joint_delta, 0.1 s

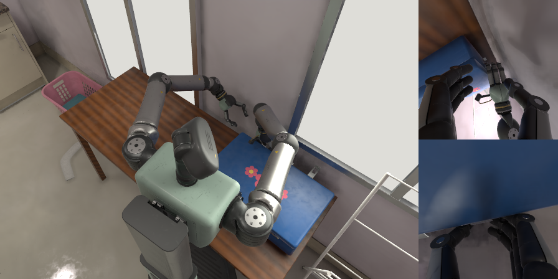R joints 89 -5 -118 50 -67 4 80, 669 -23 98, 19 -11 -97, 35 93 -4, 26, tips 0 -34 145, 23 12 145, 0 9 147, -23 4 144. L joints 97 32 -137 63 0 56 -55, 676 153 184, -1 -76 -65, 80 -40 46, 58, tips 0 39 145, 23 -36 146, 0 -36 146, -23 -36 146. Torso joints 779. Base. Camera -304 -334 1452, 49 34 -80, 57 -82 0

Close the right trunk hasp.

R505501491512505504511501t500500499i500491499m500500500r500500500 L500500500500500500500501t500500500i500500500m500499500r500500500 B500500500
